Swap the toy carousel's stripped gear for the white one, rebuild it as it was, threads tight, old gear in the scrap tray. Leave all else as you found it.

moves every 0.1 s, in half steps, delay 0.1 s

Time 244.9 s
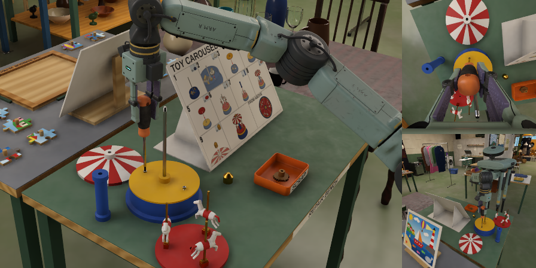C531 R475650524497600502581501558031e562616530

R502504501500616500500
R500506500500616500500
R501506498500616500500
R501504498500612500500
R501506498500612500500
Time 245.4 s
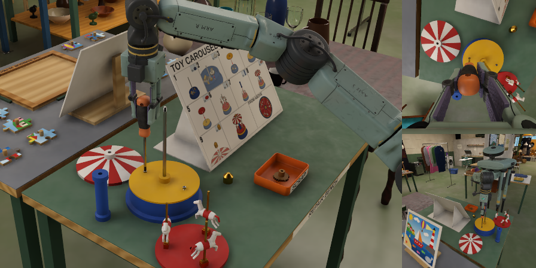C531 R475650524501600504590501456031e562614527

R501504498500608500500
R498498499500570500500
R498494499500516500500
R500492500499458502500
R499494502499410502500
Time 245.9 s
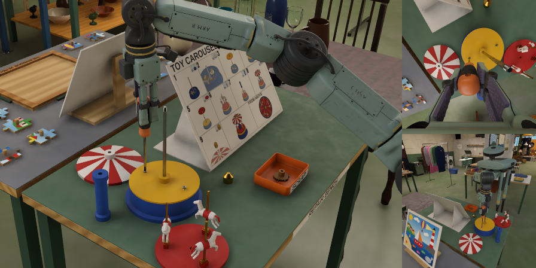C531 R475650524503600503554501416031e560614524

R498496504499390502500
R497500501499388502500
R497500501500386500500
R497500501500386500500
R498500499500390500500
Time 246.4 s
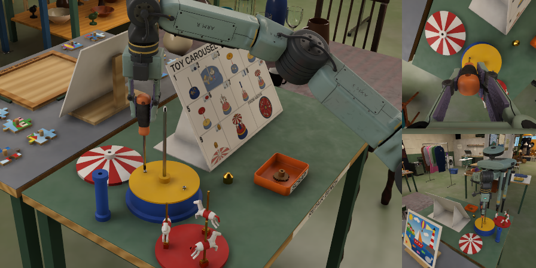C531 R475649524499600503600501504031e562615527

R498500499500390500500
R498500499500386500500
R498500499500388500500
R499500497500386500500
R499498497500388500500
